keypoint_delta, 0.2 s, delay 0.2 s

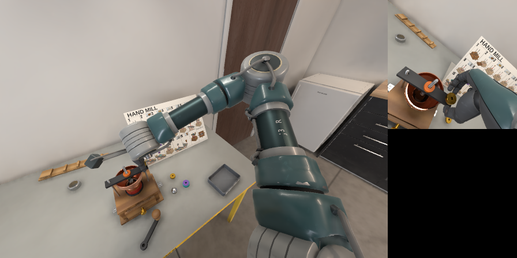R -194 397 300, 0 100 0, -55 -1 84, 32, tips 14 23 125, 24 70 125, 6 70 125, -10 40 66, -21 39 60. Base. Camera 586, 0 61 79, 100 0 0

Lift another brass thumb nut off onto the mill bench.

R500500502498499504503499496t501501500i500500499m500500500r500500500l500500500 B500500500
